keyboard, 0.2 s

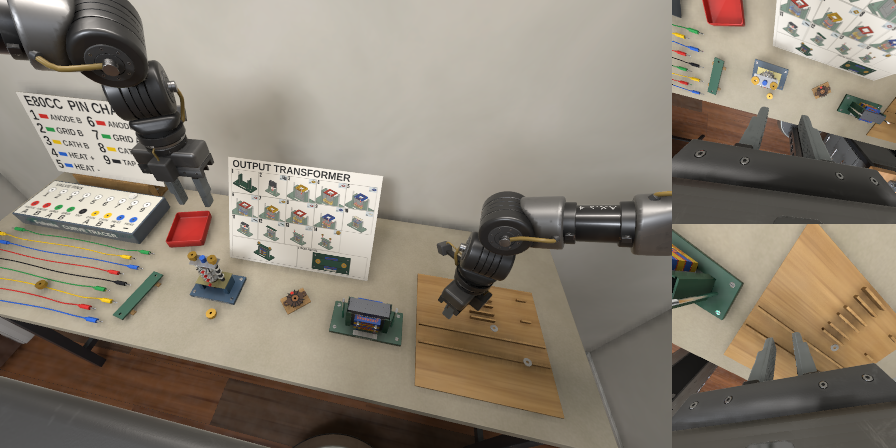R 269 636 308, 0 100 0, 78 0 63, 24. L -276 394 421, 1 100 0, 99 -1 -13, 43. Base. Camera 739, 0 74 67, 100 0 0

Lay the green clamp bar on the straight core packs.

R> d43 f18 s2 e9 L> a38 f34 s4 e2
